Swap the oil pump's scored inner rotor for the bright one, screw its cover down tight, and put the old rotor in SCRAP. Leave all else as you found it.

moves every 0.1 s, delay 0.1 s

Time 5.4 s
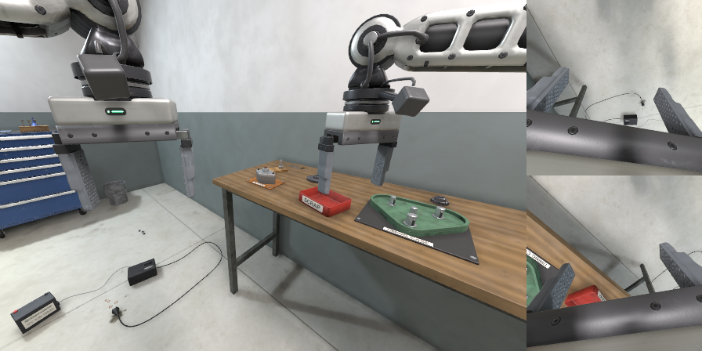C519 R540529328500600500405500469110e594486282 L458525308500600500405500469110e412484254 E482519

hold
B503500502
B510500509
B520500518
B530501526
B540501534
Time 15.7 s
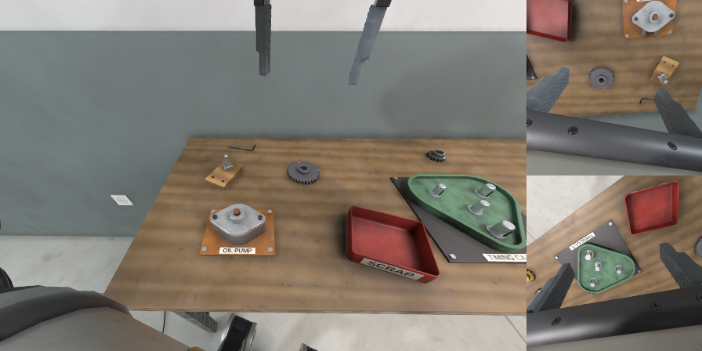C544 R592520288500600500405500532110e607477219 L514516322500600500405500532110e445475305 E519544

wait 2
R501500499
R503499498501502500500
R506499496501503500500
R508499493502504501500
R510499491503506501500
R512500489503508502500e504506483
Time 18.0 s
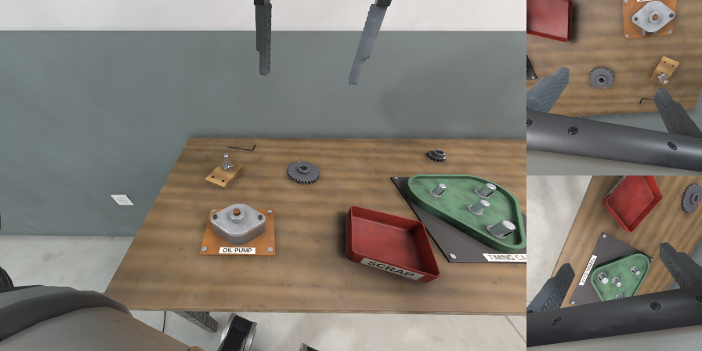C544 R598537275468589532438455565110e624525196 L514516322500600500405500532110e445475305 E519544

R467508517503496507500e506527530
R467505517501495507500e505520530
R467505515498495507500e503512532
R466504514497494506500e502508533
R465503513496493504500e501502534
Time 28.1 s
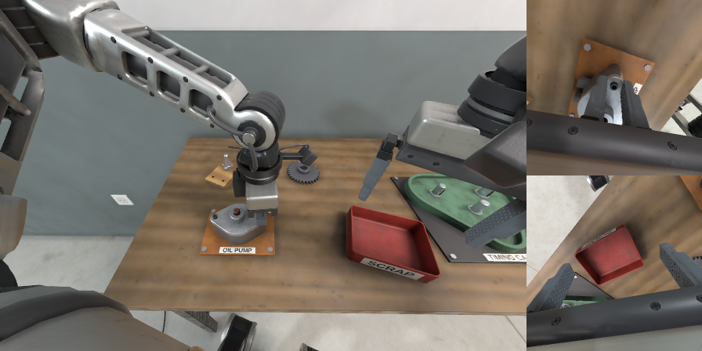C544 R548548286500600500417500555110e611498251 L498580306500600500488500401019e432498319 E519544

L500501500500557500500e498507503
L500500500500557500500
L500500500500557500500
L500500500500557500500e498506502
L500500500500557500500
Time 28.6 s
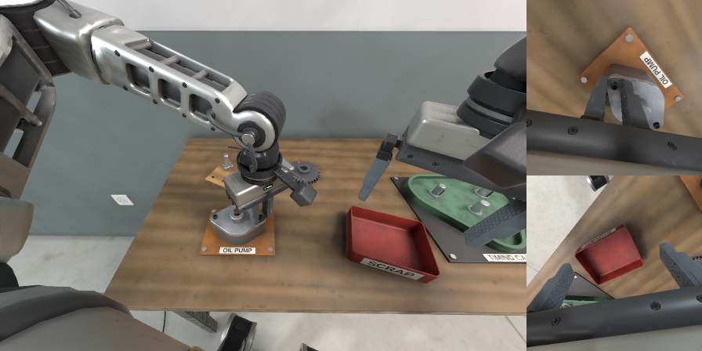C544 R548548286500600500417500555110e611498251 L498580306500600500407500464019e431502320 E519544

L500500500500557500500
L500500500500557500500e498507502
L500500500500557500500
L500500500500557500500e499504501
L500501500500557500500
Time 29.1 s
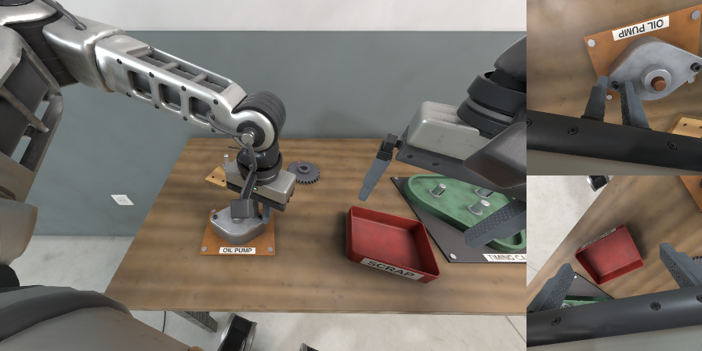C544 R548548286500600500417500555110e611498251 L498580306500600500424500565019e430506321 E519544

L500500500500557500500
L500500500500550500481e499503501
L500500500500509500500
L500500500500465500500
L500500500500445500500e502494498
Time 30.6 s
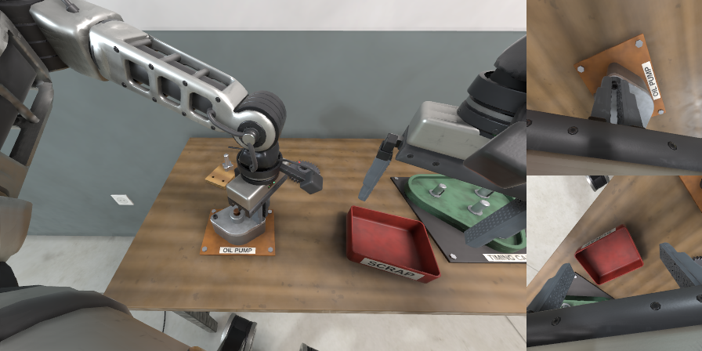C544 R548548286500600500417500555110e611498251 L498580306500600500458500409009e432499319 E519544

L501500500500441499500
L501500500500441500500e504490496
L501500500500441500500
L501500500500441500500
L501500500500441500500e505488495
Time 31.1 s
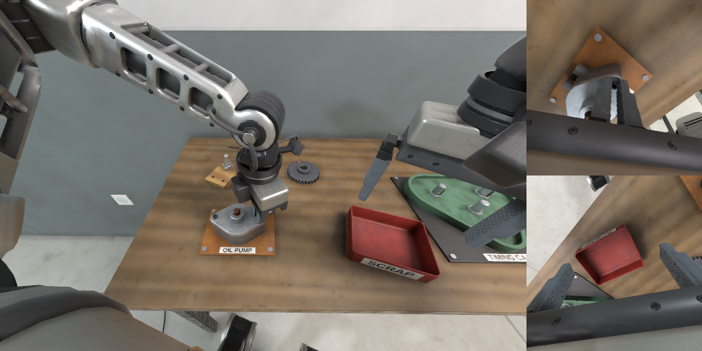C544 R548548286500600500417500555110e611498251 L498580306500600500563500422009e433494317 E519544

L501500500501441500500
L501500501501441500500
L501500501500442500500
L501500501500442500500e506487494
L501500501500441500500
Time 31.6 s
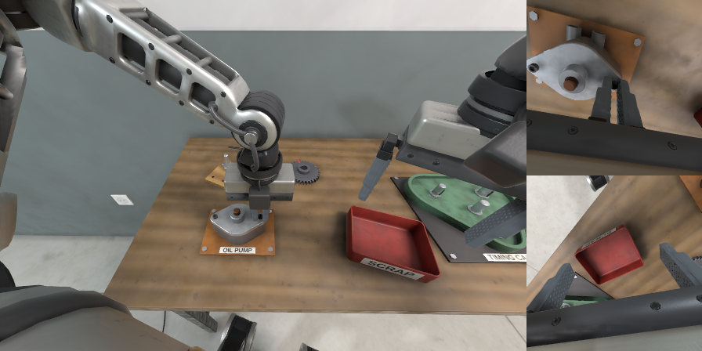C544 R548548286500600500417500555110e611498251 L498580306500600500598500521009e437488314 E519544

L501500501501441500500
L500500501501441500500e510484490
L500500501500445500500
L500500501500466500500
L500500500500488500500
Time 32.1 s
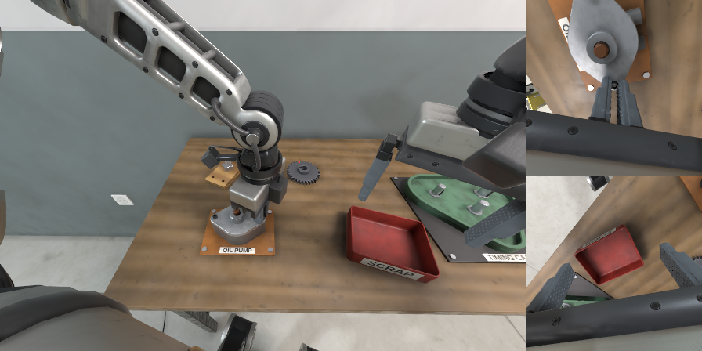C544 R548548286500600500417500555110e611498252 L498580306500600500539500592009e441481310 E519544

hold
hold
L500500500500525500510
L500500500500549500500
L500500501500558500500
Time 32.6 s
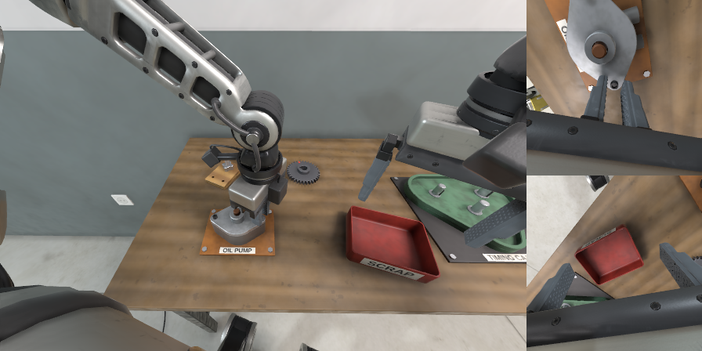C544 R548548286500600500417500555110e611498251 L498580306500600500568500574019e439484312 E519544

L500500500500559500500e492513508
L500501500500559500500
L500500500500559500500
L500500500500558500500e494511505
L500500500500558500500
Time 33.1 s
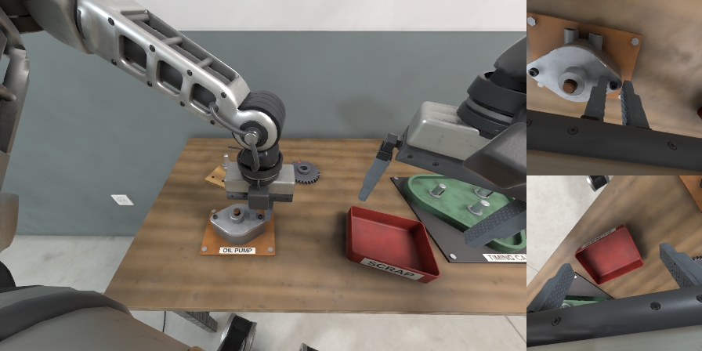C544 R548548286500600500417500555110e611498251 L498580306500600500596500472019e435491316 E519544

L500500500500559500500
L500500500500559499500e495509504
L500501500500559500500
L500500499500559500500
L500500500500558500500
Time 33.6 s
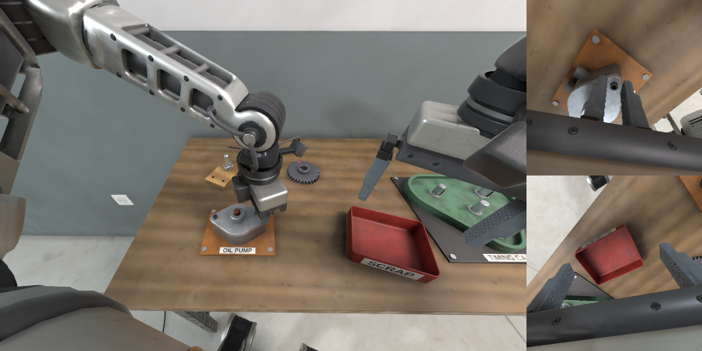C544 R548548286500600500417500555110e611498251 L498580306500600500518500402019e433497319 E519544

L500500500500558500500e497508503
L500500500500559500500
L500500500500559500500e498507502
L500501500500559500500
L500500500500559500500
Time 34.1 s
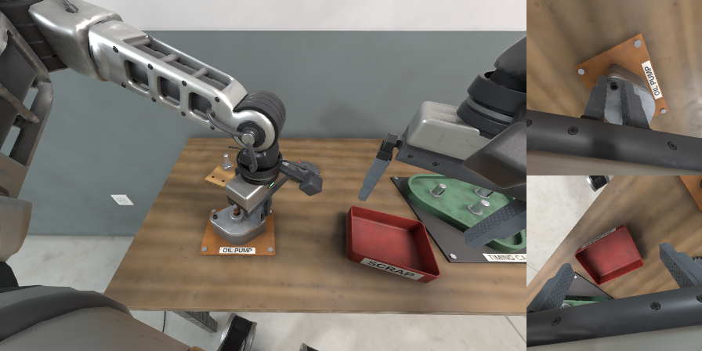C544 R548548286500600500417500555110e611498251 L498580306500600500420500440019e431501320 E519544

L500500500500559500500e498506502
L500500500500559500500
L500500500500558500500
L500500500500558500500e498507502
L500500500500559500500
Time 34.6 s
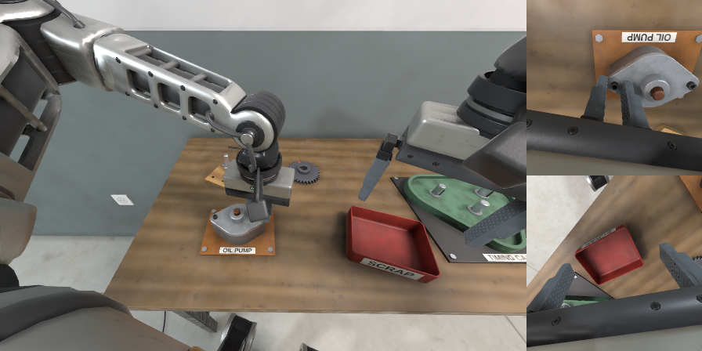C544 R548548286500600500417500555110e611498251 L498580306500600500410500544019e430506321 E519544

L500500500500559500500e500504501
L500500501500559500500
L500500500501551500481
L500501500500510500500
L500500500500465500500e502493498
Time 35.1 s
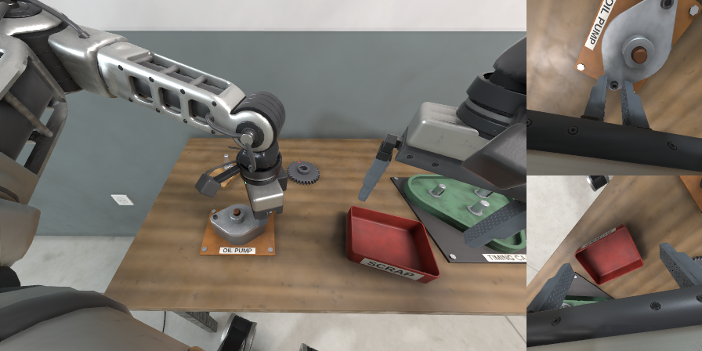C544 R548548286500600500417500555110e611498251 L498580306500600500470500595019e429509322 E519544

L500500500500445500500
L500499500500442500500
L500499500500441500500
L500499499500441500500e503492498
L500499499500441500500
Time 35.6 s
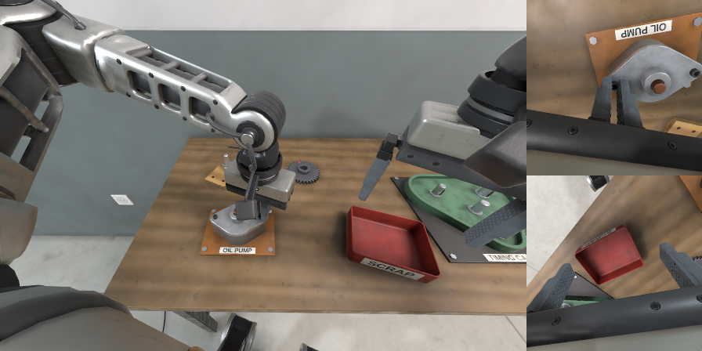C544 R548548286500600500417500555110e611498251 L498580307500600500402500518009e430505321 E519544

L501499499500441500500e502492498
L501499499499441499500
L501499499500441499500e502491497
R500500500 L501499499500441500500
L501499499500442500500
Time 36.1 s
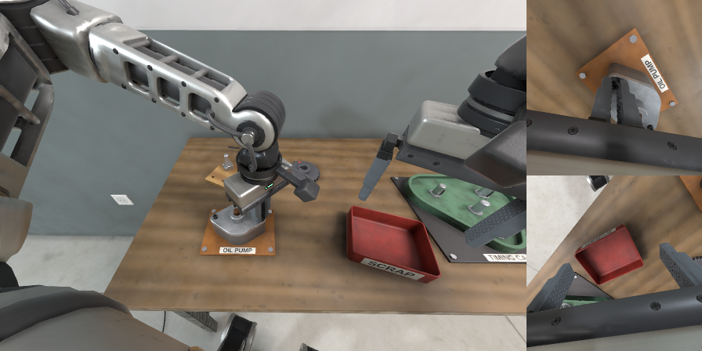C544 R548548286500600500417500555110e611498251 L498580306499600500440500420009e432500320 E519544

L501499500500442499500e502491497
L501499500500441499500
L501499500500441499500e504489495
L502499500500441500500
L501499500500441500500
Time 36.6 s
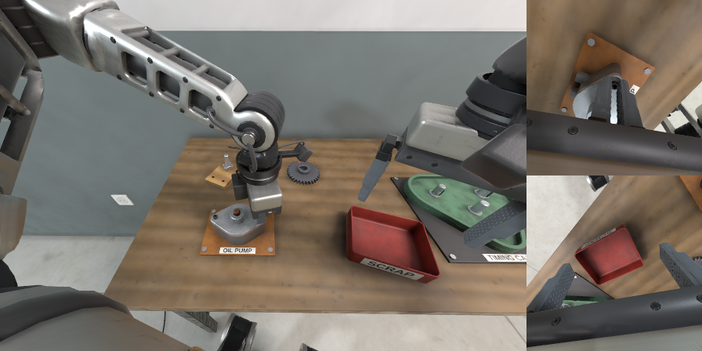C544 R548548286500600500417500555110e611498252 L498580306499600500544500410009e433495318 E519544

L501499500501441499500
L501499501501441500500e505488495
L501499501500441500500
L501499501500441500500e506487493
L501500501500442500500
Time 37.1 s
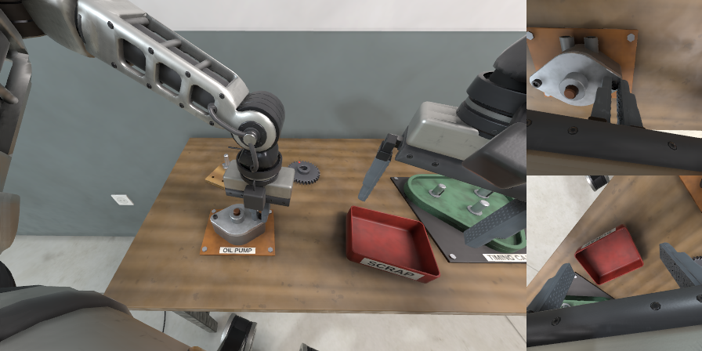C544 R548548286500600500417500555110e611498252 L498580306500600500600500500009e436490315 E519544

L501500501500441500500
L501499501501441500500
L500499501501441500500e510483490
L500499501500445500500
L500499501500466500500
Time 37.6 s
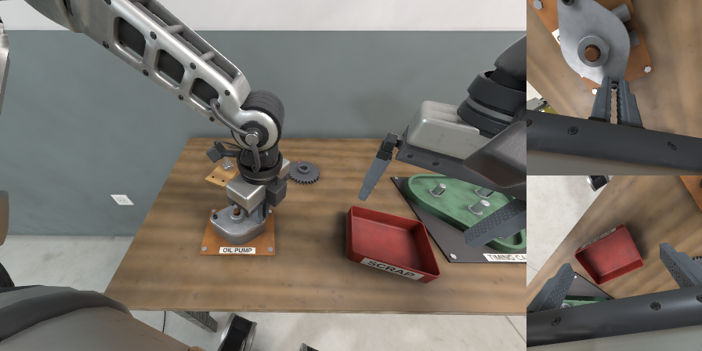C544 R548548286500600500417500555110e611498252 L498580306500600500547500588009e440482311 E519544

L500500500500488500500
hold
hold
L500500500500525500510
L500500500500549500500
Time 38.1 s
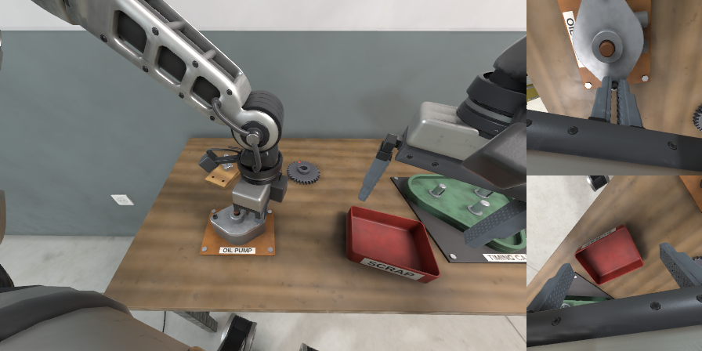C544 R548548286500600500417500555110e611498252 L498580306500600500550500586010e440483311 E519544

L500500500500558500500
L500500500500559500500e492512507
L500500500500559500500
L500500500500559500500
L500500500500559500500
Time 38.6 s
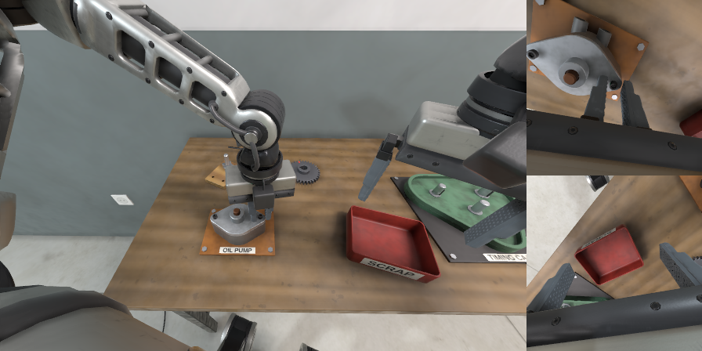C544 R548548286500600500417500555110e611498251 L498580306500600500600500494019e435490316 E519544

L500500500500559500500e495510505
L500500500500559500500
L500500500500559500500
L500500500500559500500e496509504
L500500500500559500500
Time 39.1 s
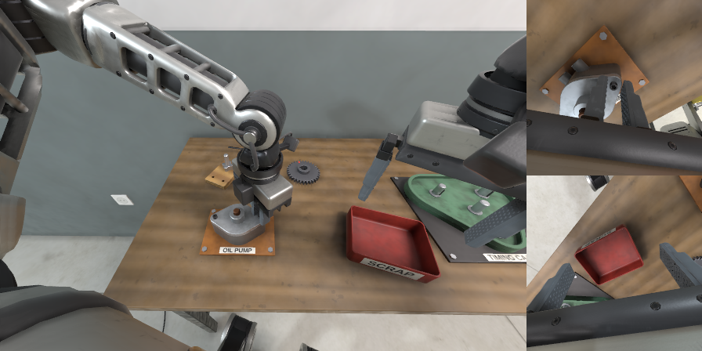C544 R548548286500600500417500555110e611498251 L498580306500600500539500408019e433496318 E519544

L500500500500558500500
L500500500500558500500e496508503
L500501500500559500500
L500500500500559500500e497507502
L500500500500559500500
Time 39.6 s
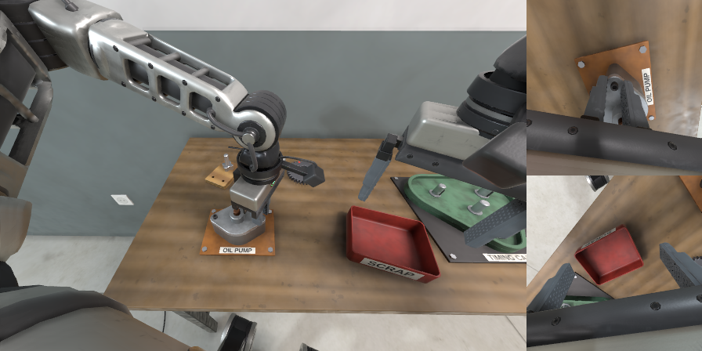C544 R548548286500600500417500555110e611498251 L498580306500600500435500424019e431501320 E519544

L500500500500559500500
L500500500500559500500e498506502
L500500500500559500500
L500500500500559500500
L500501500500559501500e499506502
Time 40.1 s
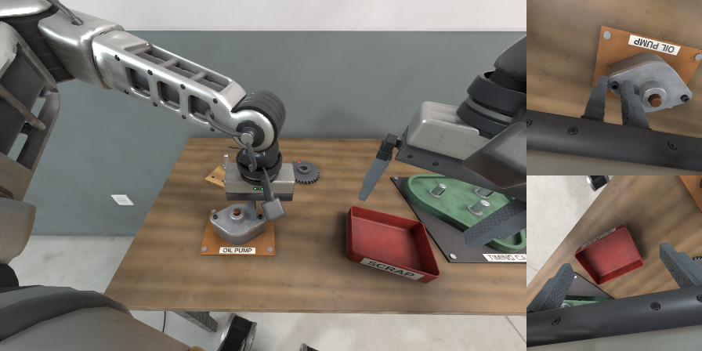C544 R548548286500600500417500555110e611498252 L498580306500600500403500524019e430505321 E519544

L500500500500559500500
L500500500500559500500e499504501
L500500500500558500500
L500500500500550500481
L500500500500510500500
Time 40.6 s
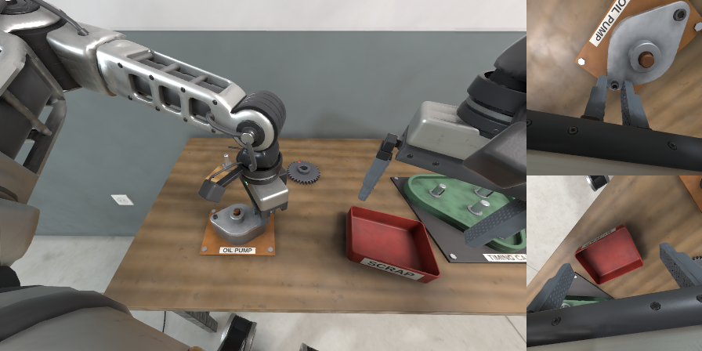C544 R548548286500600500417500555110e611498251 L498580306500600500473500596009e429508322 E519544

L500500500500466500500e501495499
L500500500500445500500
L500500500500441500500e502492498
L500500500500441500500
L500500500500441500500
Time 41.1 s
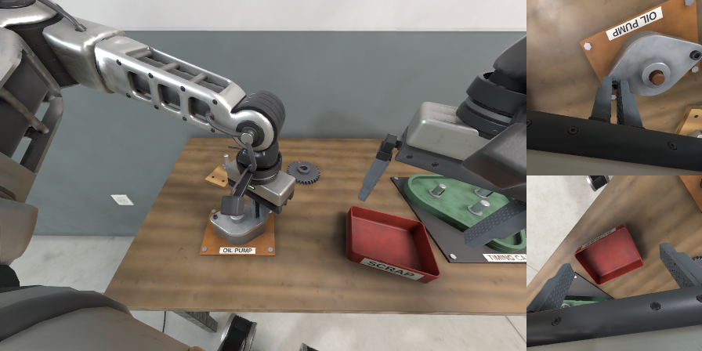C544 R548548286500600500417500555110e611498252 L498580307500600500408500540008e430506321 E519544

L500500499500441500500e503492498
L501500499500442500500
L501500499500442500500
L501500499499441500500e503491497
L501500500499441499500
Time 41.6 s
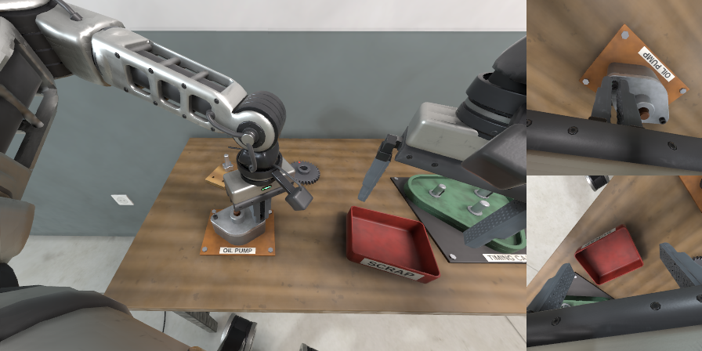C544 R548548286500600500417500555110e612498251 L498580306500600500423500436008e431501320 E519544

L501500500500441499500
L501500500500441500500
L501500500500441500500e504490497
L501500500500441500500
L501500500500441500500
